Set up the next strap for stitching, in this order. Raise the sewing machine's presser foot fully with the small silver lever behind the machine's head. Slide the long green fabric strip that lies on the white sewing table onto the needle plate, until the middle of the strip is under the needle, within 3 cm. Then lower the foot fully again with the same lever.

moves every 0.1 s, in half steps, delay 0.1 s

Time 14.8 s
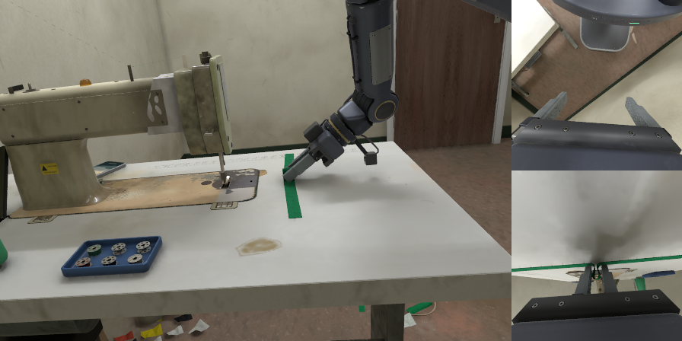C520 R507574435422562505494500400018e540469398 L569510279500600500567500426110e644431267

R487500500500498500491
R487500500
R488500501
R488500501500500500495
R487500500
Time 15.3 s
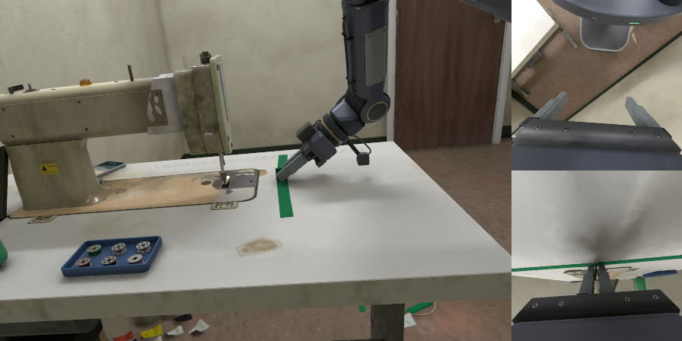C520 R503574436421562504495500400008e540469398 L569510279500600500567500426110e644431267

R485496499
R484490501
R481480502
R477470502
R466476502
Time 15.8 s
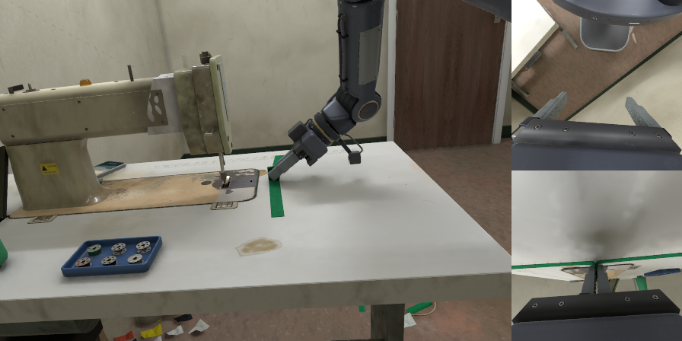C520 R499573436421562504495500400004e540468396 L569510279500600500567500426110e644431267

R453488502e489500481
R448498502
R451500501
R466508502
R482518500
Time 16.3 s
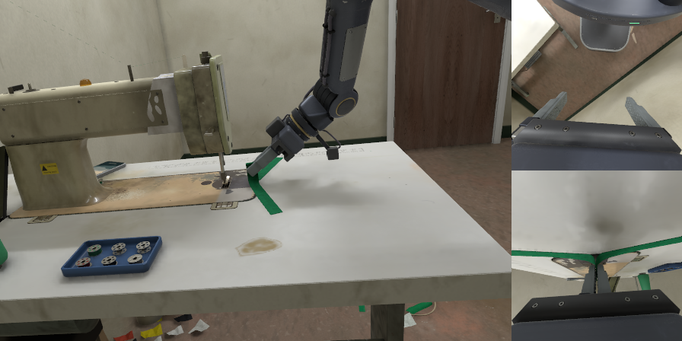C520 R486570437421562504495500400004e538468393 L569510279500600500567500426110e644431267

R493520501
R499512502500500500540
R503504499500500500540
R503500499500500500540
R503500499500500500540
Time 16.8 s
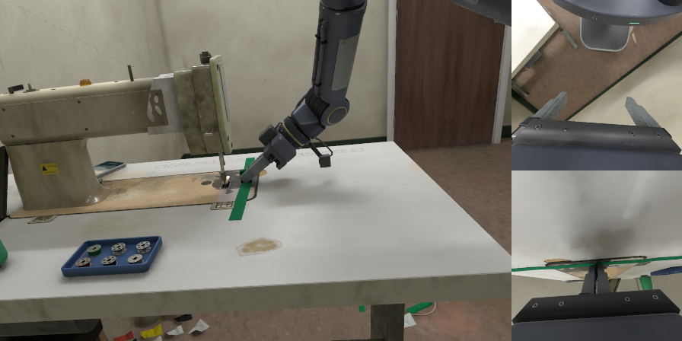C520 R485574437421562504495500400004e536471393 L569510279500600500567500426110e644431267

R503500499500500500540
R503500499500500500540
R503500499500500500540
hold
hold
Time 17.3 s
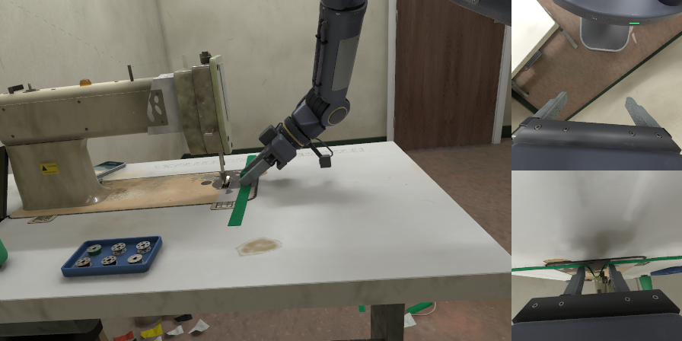C520 R485574437421562504495500400044e536471393 L569510279500600500567500426110e644431267

hold
hold
hold
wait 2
R496500500
R484500501
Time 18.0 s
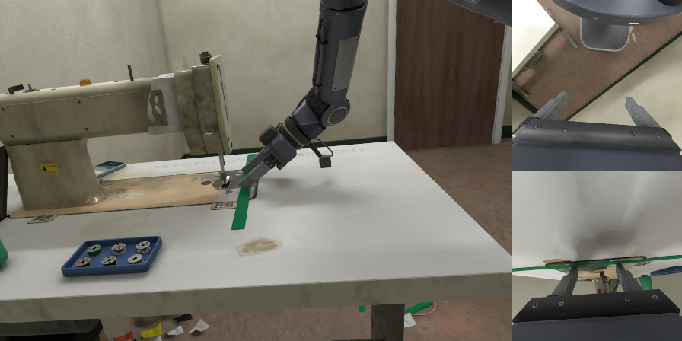C520 R485574437421562504494500400071e536471393 L569510279500600500567500426110e644431267

R473500501
R469500501
R466500502
R466500502
R472500502
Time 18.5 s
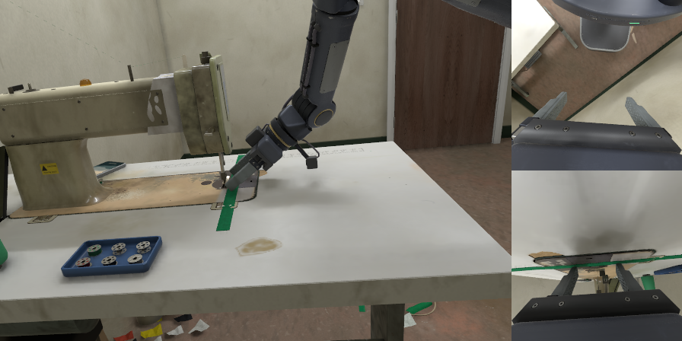C520 R477574437421562504495500400071e535473393 L569510279500600500567500426110e644431267

R478500500
R486500502
hold
hold
hold
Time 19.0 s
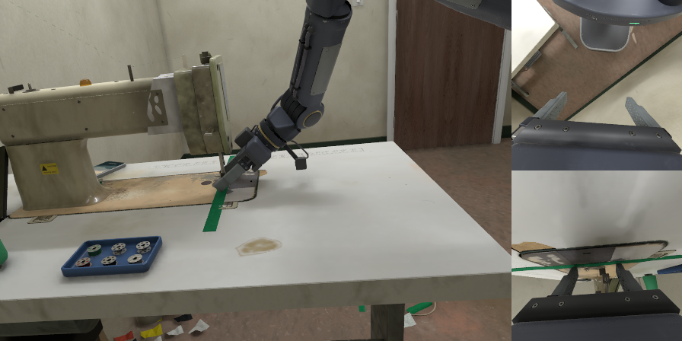C520 R472574437421562504495500400071e534474392 L569510279500600500567500426110e644431267

R514486498
R529474496
R549464490500498500500
R563460479
R557450465
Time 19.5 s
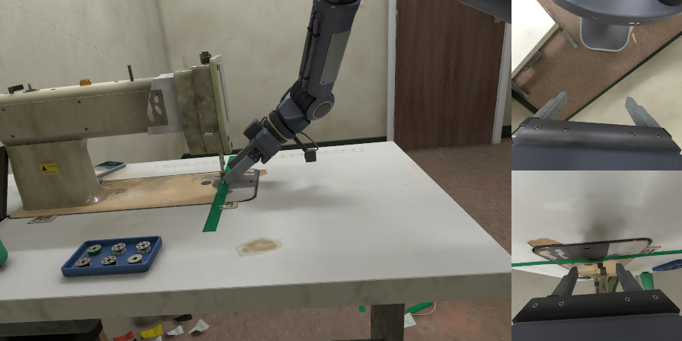C520 R479569436422562504495500400071e536469392 L569510279500600500567500426110e644431267

R535442450
R514434438
R501426428
R494422424
R494424424
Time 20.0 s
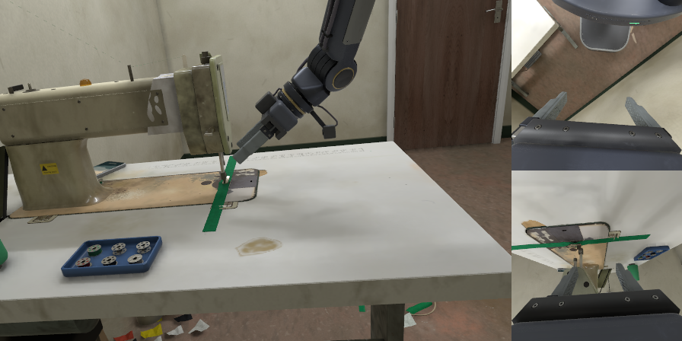C520 R485553421421562504495500400071e547451384 L569510279500600500567500426110e644431267

R493426426
R494432433
R486444445
R475460459
R460480477
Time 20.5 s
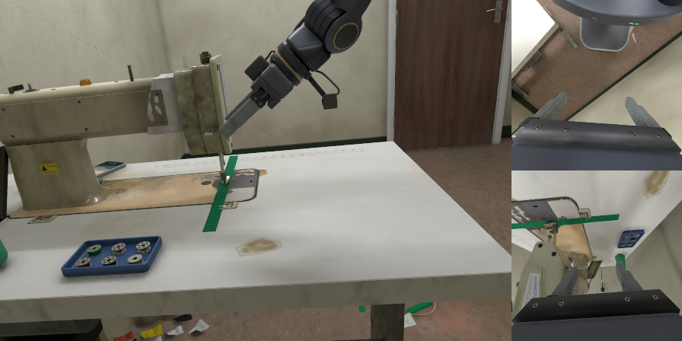C520 R482537404422562504495500400071e565436378 L569510279500600500567500426110e644431267

R455496492
R461502499
R475502501
hold
R500498500
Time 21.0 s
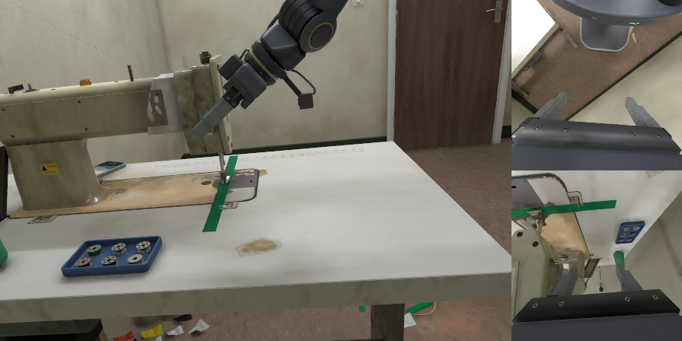C520 R473536403422562503496500400071e562438377 L569510279500600500567500426110e644431267

hold
hold
R502508501
R500520500500502500500
R501534503
R503542504
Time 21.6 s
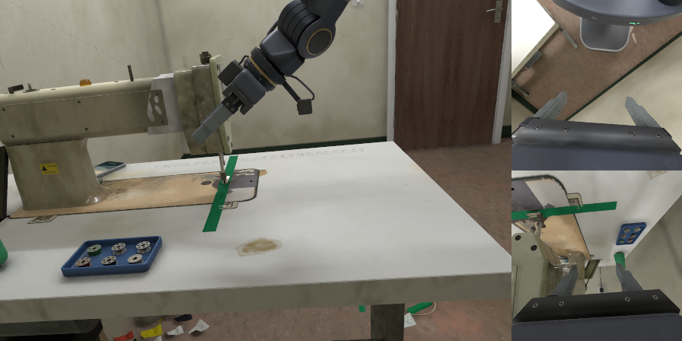C520 R472540402422562504495500400071e558440377 L569510279500600500567500426110e644431267

R505546513
R504542520
R503532526
R504526529
R504516524
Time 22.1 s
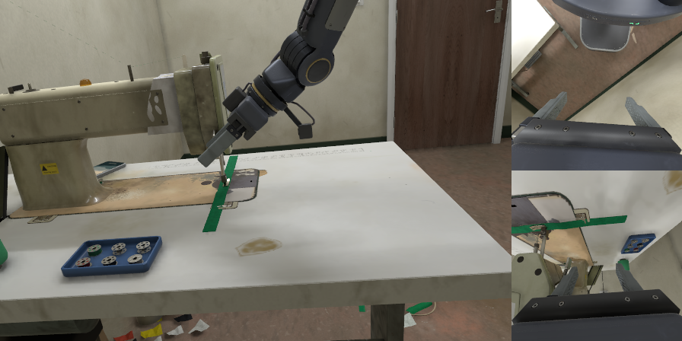C520 R472550407422562504495500400071e550446377 L569510279500600500567500426110e644431267

R504510520
hold
R504500506
hold
hold
R520496496502502501500
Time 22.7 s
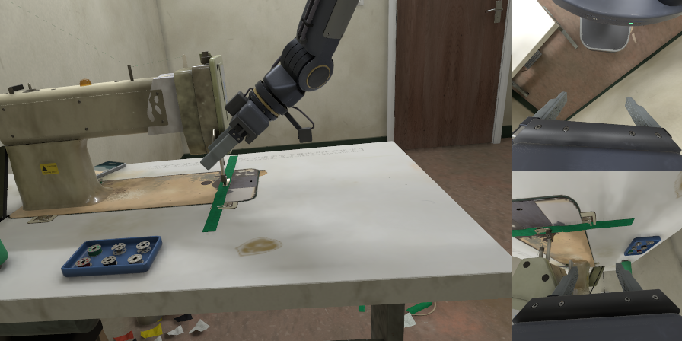C520 R473552410422562504495500400070e548449378 L569510279500600500567500426110e644431267

R536490489501502503514
R557470483
R566450478500500500528
R571438476
R570436478500500500518
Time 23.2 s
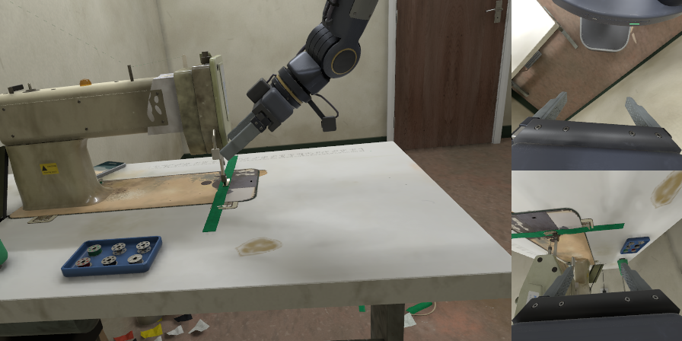C520 R484545406421561505494500400097e556442378 L569510279500600500567500426110e644431267

R562444481
R552456485500498500503
R535470488
R521482492
R511490496
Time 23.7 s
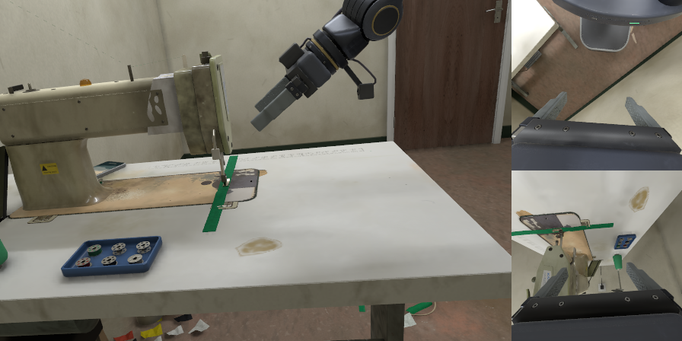C520 R497534402421561504495501400110e580431380 L569510279500600500567500426110e644431267

hold
R503498499
hold
hold
hold
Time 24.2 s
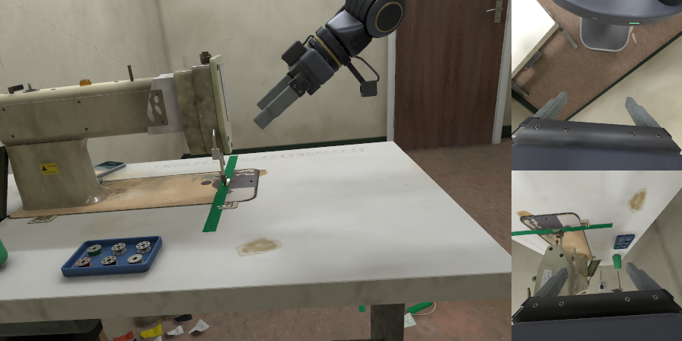C520 R497533402421561504495500400110e580431380 L569510279500600500567500426110e644431267

hold
hold
hold
hold
hold
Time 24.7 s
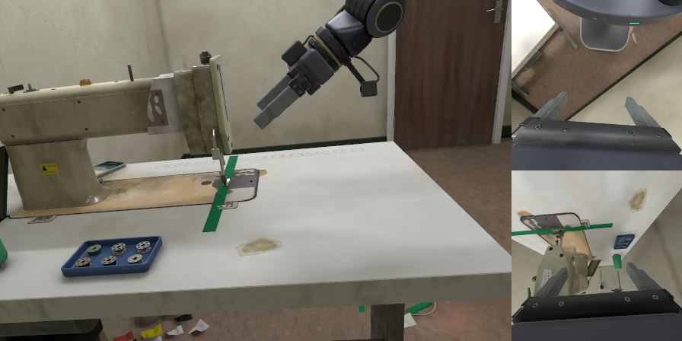C520 R497533402421561504495500400110e580431380 L569510279500600500567500426110e644431267

done
